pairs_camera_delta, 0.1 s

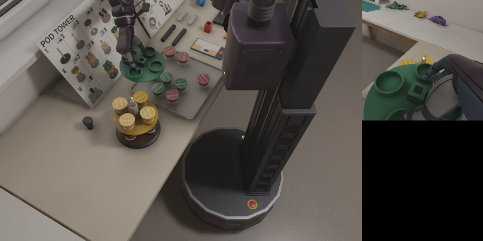R -132 -195 1064, 46 63 62, -38 77 -50, 36, tips 13 6 105, 13 71 105, 5 38 53, -8 36 47, -18 35 43. Base. Camera 999, 0 -55 -83

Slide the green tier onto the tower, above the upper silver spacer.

position x=-10 y=+40 z=-27 rotation rx=-0.1 ry=-0.4 rz=+0.2 grip=-15 thumb thumb_x=+1 thumb_y=+21 thumb_z=-2 index index_x=+2 index_y=-21 index_z=-3 middle middle_x=+0 middle_y=+0 middle_z=+0 ring ring_x=+0 ring_y=-1 ring_z=+0 little little_x=+0 little_y=+0 little_z=+0 | base forward=+0 left=+0 turn_left=+0.0
